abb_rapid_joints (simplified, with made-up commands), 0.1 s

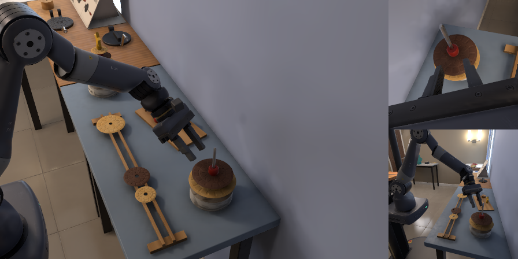R joints -13 36 88 -57 53 -75, 590 -30 1022, 40 -59 -70, -83 -56 0, 38. Torso joints 527. Base. Camera 239 -704 1745, 35 68 -65, 90 -43 3
MoveAbsJ [-12.9,36.4,88.2,-57.1,52.5,-75.3], v10, fine, tool0;
g_MoveTo 38.2;
Set_torso [527.4];
Set_base [0.0,0.0,0.0];

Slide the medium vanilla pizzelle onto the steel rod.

MoveAbsJ [-19.9,36.4,88.9,-54.9,57.7,-70.1], v400, fine, tool0;
g_MoveTo 78.2;
Set_base [0.0,0.2,0.0];
